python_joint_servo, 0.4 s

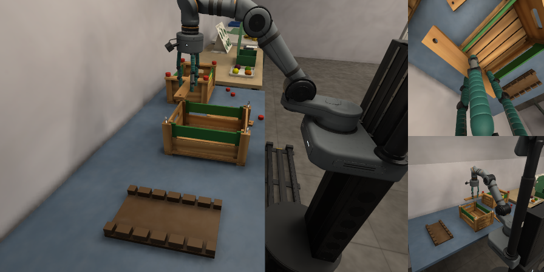R joints 15 -16 35 53 -37 112 53, 641 -34 1027, 2 -1 -100, -100 -3 -2, 59. Torso joints 682. Base. Camera 398 798 1361, 17 -81 -56, -97 -22 3
arm.servo_j([0.258, -0.277, 0.604, 0.916, -0.644, 1.952, 0.923])
arm.gripper.move(0.059)
torso.move(0.682)
base.move(0.000, 0.000, 0.000)

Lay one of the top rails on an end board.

arm.servo_j([0.050, -0.130, 0.842, 0.495, -0.809, 2.227, 0.806])
arm.gripper.move(0.050)
